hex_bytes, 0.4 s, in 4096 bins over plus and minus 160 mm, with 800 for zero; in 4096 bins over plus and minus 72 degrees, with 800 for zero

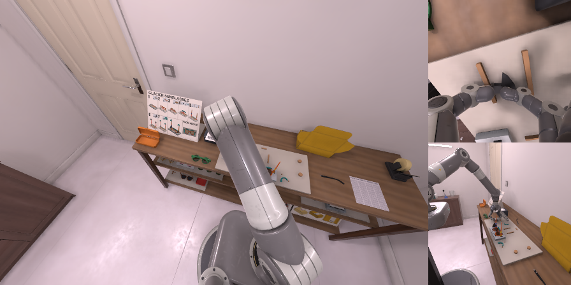R 109 844 535, 10 99 -7, 59 0 81, 8, tips 0 -21 158, 30 125 157, 0 11 160, -30 125 157. Base. Camera 869, 0 80 61, 100 0 0

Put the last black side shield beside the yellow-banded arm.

8018007CD800800800FFF8008117F08007CF82A8007D07D98007EB813800800800
